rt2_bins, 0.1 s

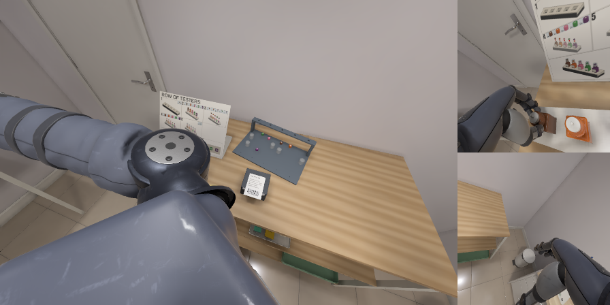R 352 -437 525, 0 0 -100, 100 0 0, 96, tips 15 -12 123, 21 106 124, 4 106 125, -13 107 122, -28 104 102. L -74 732 115, 3 0 -100, -7 -100 0, 20, tips 15 -27 124, 25 -63 126, 6 -62 125, -10 -43 56, -22 -42 51. Base. Head 63 51. Camera 85 68 725, 29 56 -77, 89 -46 0

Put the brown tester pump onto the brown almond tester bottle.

0 128 128 128 128 128 128 0 128 128 128 128 128 128 128 128 128 128 128 128 128 128 128 128 128 128 128 128 128 239 128 134 130 128 124 129 128 126 128 128 128 128 128 128 128 128 128 128 128 128
